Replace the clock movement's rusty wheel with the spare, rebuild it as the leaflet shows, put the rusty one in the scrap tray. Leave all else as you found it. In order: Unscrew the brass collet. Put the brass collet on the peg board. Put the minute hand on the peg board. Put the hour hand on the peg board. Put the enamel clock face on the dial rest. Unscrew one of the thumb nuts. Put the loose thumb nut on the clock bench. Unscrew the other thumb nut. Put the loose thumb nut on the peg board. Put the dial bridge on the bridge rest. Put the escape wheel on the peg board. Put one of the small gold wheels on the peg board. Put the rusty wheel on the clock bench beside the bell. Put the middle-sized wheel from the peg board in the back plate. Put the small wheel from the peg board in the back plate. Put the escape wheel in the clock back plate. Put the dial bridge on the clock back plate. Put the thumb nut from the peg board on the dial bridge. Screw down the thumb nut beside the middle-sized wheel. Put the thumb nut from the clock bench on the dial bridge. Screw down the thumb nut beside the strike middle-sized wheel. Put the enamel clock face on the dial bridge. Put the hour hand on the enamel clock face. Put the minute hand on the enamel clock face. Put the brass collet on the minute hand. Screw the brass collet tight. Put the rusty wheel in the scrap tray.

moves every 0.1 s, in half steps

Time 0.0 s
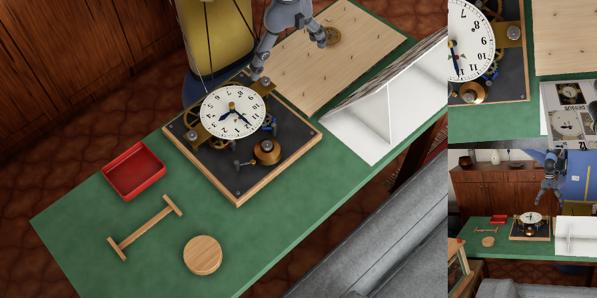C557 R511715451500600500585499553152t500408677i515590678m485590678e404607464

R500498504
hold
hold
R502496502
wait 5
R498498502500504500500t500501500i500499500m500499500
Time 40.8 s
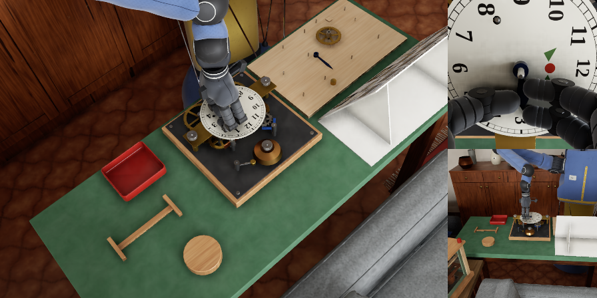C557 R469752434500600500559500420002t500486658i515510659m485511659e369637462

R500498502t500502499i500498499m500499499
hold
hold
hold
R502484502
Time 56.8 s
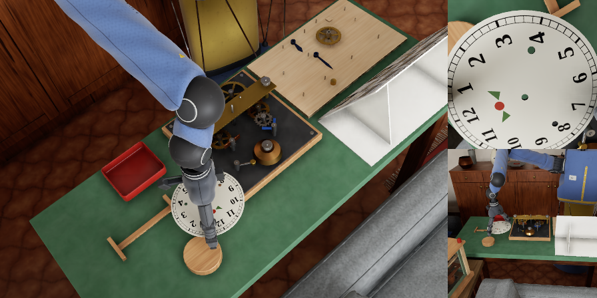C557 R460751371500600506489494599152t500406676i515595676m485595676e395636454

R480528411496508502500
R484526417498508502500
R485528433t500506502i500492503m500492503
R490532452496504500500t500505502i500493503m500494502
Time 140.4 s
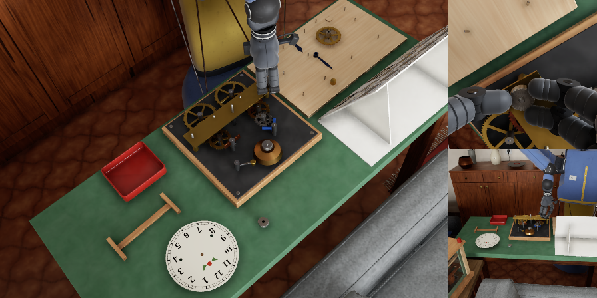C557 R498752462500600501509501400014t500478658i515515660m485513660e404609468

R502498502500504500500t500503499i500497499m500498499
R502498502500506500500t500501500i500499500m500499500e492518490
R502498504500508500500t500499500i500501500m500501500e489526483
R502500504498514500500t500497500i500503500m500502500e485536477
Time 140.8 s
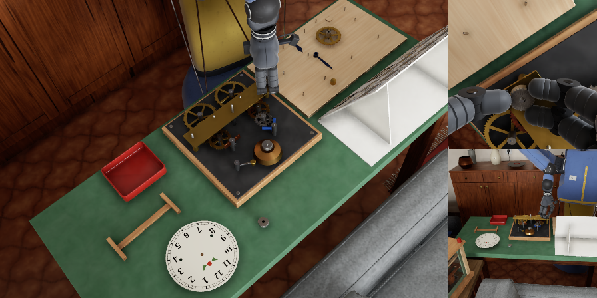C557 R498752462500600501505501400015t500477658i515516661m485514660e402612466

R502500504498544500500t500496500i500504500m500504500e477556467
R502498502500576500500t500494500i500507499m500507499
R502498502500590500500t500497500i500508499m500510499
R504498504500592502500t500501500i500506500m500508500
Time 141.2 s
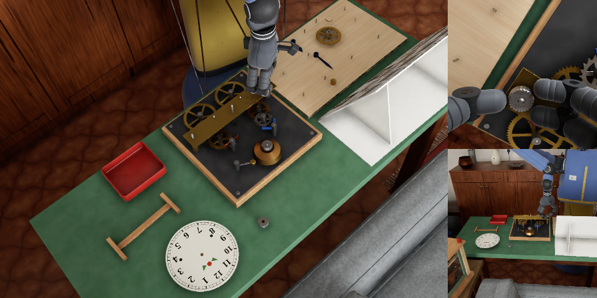C557 R498752461501600500465501406025t500472658i515520660m485519660e398620461

R502498504500592502500i500503500m500504500
R502498502500592500500e492516494
R500498502498592500500
R500496504498592500500
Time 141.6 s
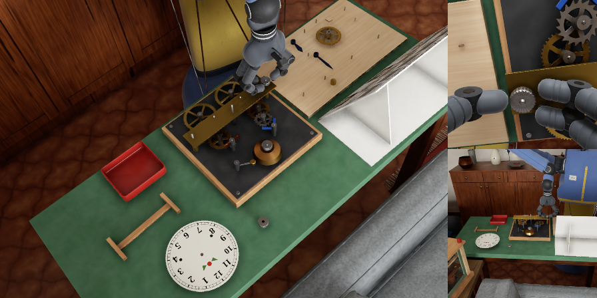C557 R498752462500600500412501452028t500474658i515525660m485525660e398624460

R502496504500592500500e492518492
R502498502500592500500
R502498502500590502500e496516492
R502498502500590502500
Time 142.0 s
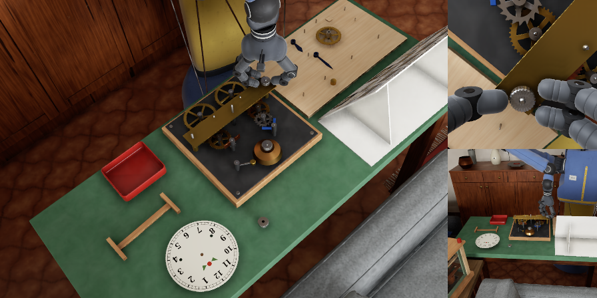C557 R498752462501600500402501521028t500474658i515525660m485525660e397627458

R502498502500592500500e496514494
R500498502500592500500
R500498504500590500500e500498502
R500498504500588500500
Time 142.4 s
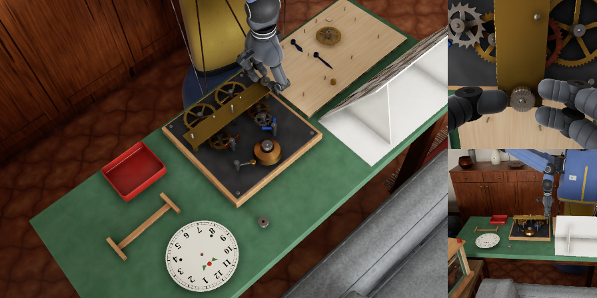C557 R498752462500600500439500579028t500474658i515525660m485525660e396628458

R502496504498588502500e498508496
R500498502500590502500
R502498502500592500500e496514494
R502498502500592500500
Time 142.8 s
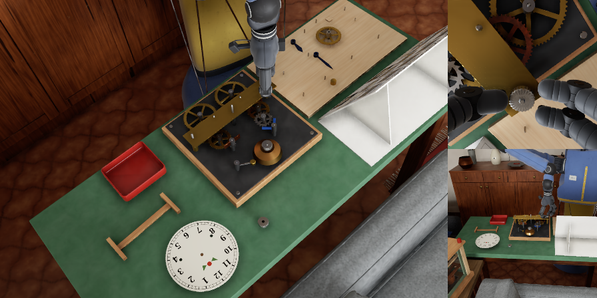C557 R498752462500600500503500600028t500474658i515525660m485525660e396630457

R502496502500590500500e496514494
R500498502500590500500
R500498504500592500500e496514496
R502498504500592502500
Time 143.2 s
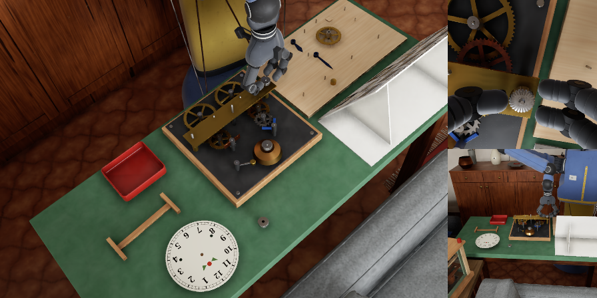C557 R498752462500600500567500574028t500474658i515525660m485525660e395632456

R502496502500592502500
R500498502500592500500e492518494
R500498502498592500500
R502498504500590500500e496514496
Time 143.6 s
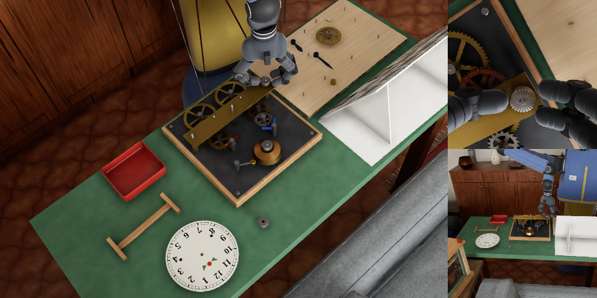C557 R498752462500600500600500503028t500474658i515525660m485525660e395635454

R502498502500590500500
R502496502500592500500
R502498502500592500500e494512496
R502498502500590500500
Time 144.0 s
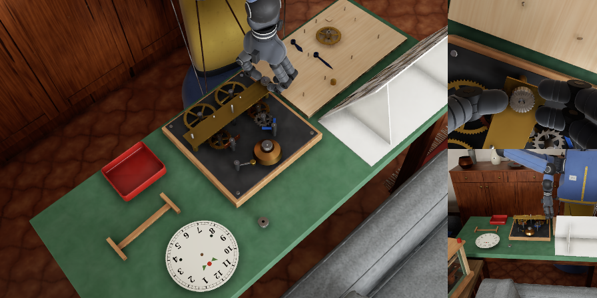C557 R498752462500600501578500437028t500474658i515525660m485525660e394637454

R502498504500564500500
R500498504500526502500
hold
hold
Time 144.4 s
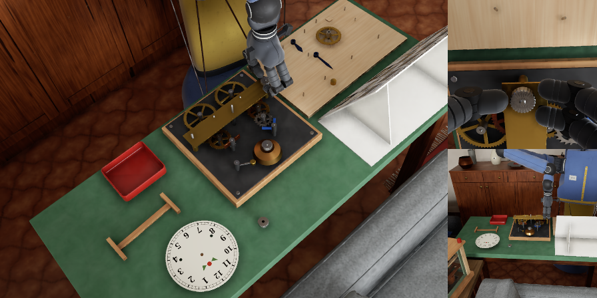C557 R498752462500600501557501418028t500474658i515525660m485525660e395638453

R502498502498496500500t500502500i500499500m500499500e496492504
Rt500506500i500495500m500495500e498482508
R500496502500496500500e500480508
R500498502500494500500t500499500i500495500e500476510
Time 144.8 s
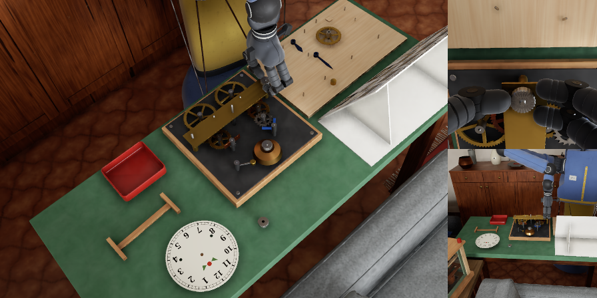C557 R498752462500600500558500419023t500477658i515522660m485522660e395635454

R502496502500494500500i500495500m500495500e498488506
R502498502500494500500i500495500m500495500e496500500
R500498502500494500500i500495500
R500498502500488500500i500495500m500495500
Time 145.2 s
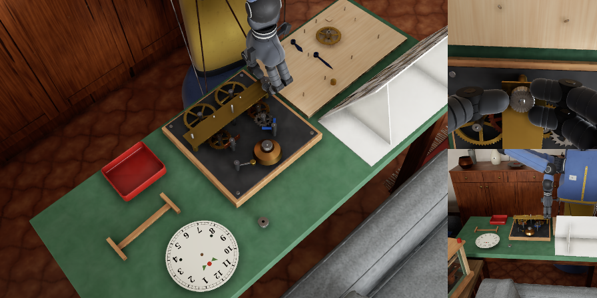C557 R498752462500600500562500422019t500475658i515517660m485517660e396633455

R502498504500458500500i500499500m500501500
R502498504500426500500t500503499m500499499e500494504
R500498504500410500500t500506498i500498498m500498498
R500496502500406500500t500507498i500497498m500496498e498492504
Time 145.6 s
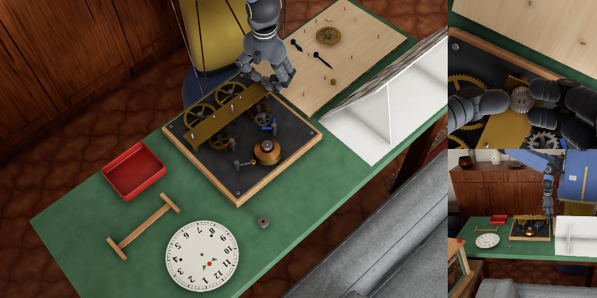C557 R498752462500600500588500452017t500476658i515515660m485516660e396632456

R502496502500404500500i500496498e500488504
R502496502500404500500t500506498i500495498m500495499
R502496502500404500500e500490506
R502496502500404500500i500495498
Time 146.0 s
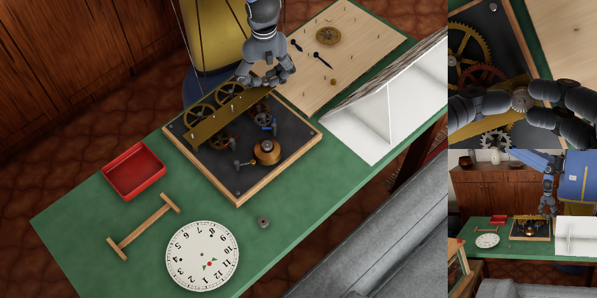C557 R498752462500600500595500532014t500478658i515515660m485515660e397629457

R502496504500406500500
R502498504500408500500
R502498502500410500500
R502498502500410500500
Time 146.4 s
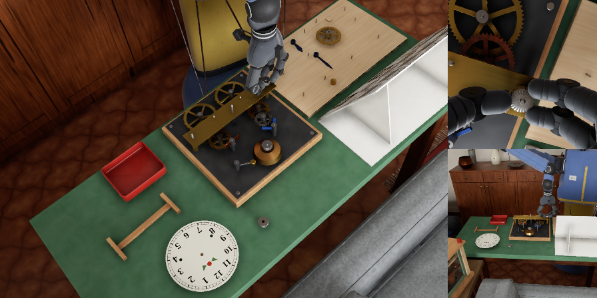C557 R498752462500600500550500586014t500478658i515515660m485515660e397627458

R502498504500408500500
R502498504500406500500e500490504
R500498502500404500500
R502496502500404500500e502488506
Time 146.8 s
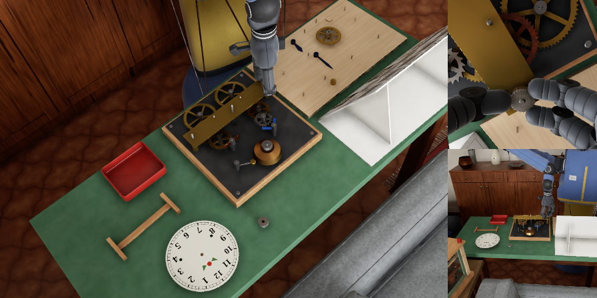C557 R498752462500600500480500598014t500478658i515515660m485514660e397625459

R502498502500404500500
R500498502500404500500e500488506
R500498502500404500500
R502498504500404500500e500490504
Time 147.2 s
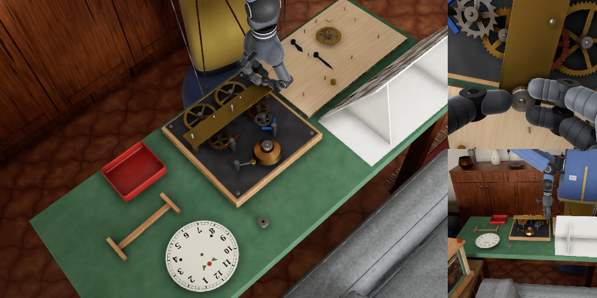C557 R498752462500600500419500559014t500478658i515515660m485515660e399622460

R500498502500406500500
R500498502500406500500e500488506
R502498502500404500500
R500498502500404500500e502488506
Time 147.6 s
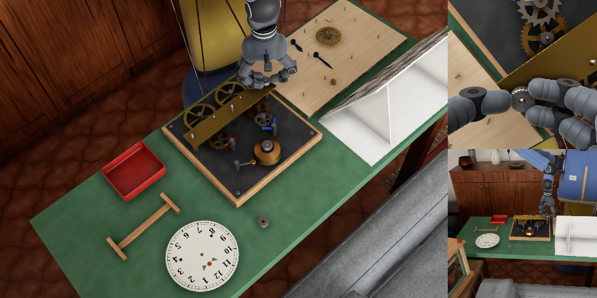C557 R498752462500600500401500490014t500478658i515515660m485515660e400619462

R500498502500404498500
R500498502500404500500e502488508
R500498502500406500500
R502498502500406500500e506488506
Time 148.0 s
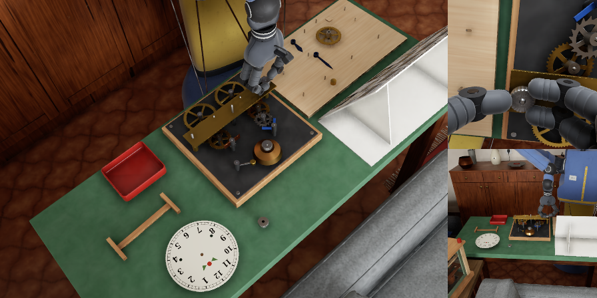C557 R498752462500600500433500426014t500478658i515515660m485514660e401616464

R500498502500404500500
R500498502500404500500e506486508
R502498502500408500500
R502498502500442500500
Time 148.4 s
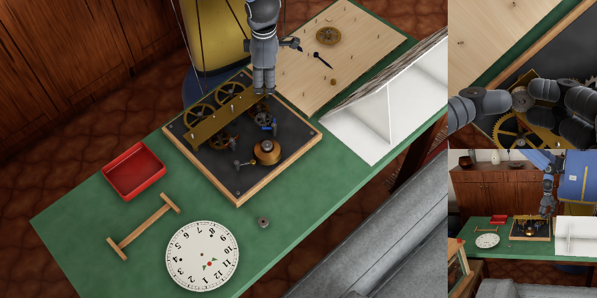C557 R498752462500600500491500400014t500478658i515515660m485514660e403612466

R500498502500480500500
Rt500505498m500497498
Rt500504498i500496498
Rt500503499m500498499
R502498502500502500500t500501500i500499500m500499500
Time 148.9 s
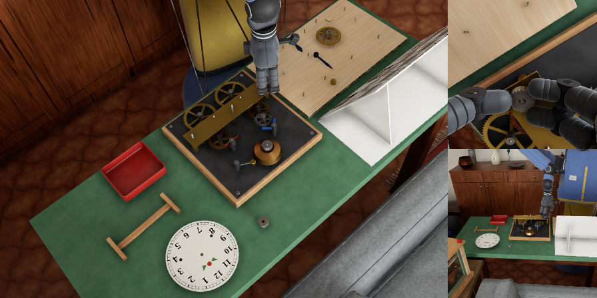C557 R498752462500600500508500400014t500478658i515515660m485515660e403612466

R502498502500504500500t500499500i500501500m500501500
R502498502500506500500t500498500i500502500m500502500
R502498504500514500500t500497500i500504500m500503500
R502498504500542500500t500496500i500505500m500504500e481540477
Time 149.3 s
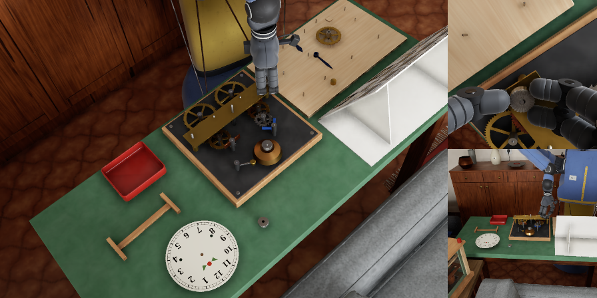C557 R498752462500600500502500400019t500475659i515517660m485516660e403612466

R500498502500574500500t500496500i500508500m500509500
R500498502500588500500t500499500i500506500m500509500
R502496504498592502500t500501500m500505500
R502498504498592502500t500502500
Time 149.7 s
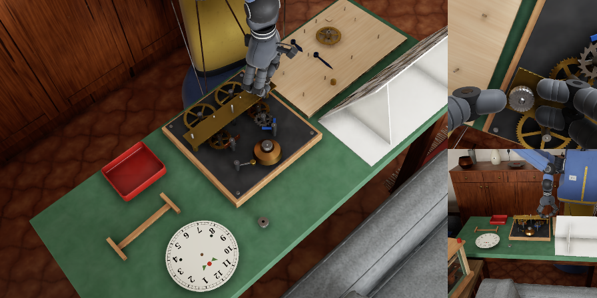C557 R498752462500600500443500418029t500473659i515524660m485525660e399619462

R502498504500592500500m500499500e492516492
R502498502500592500500
R502498502500590500500
R502498502500590500500e492518492
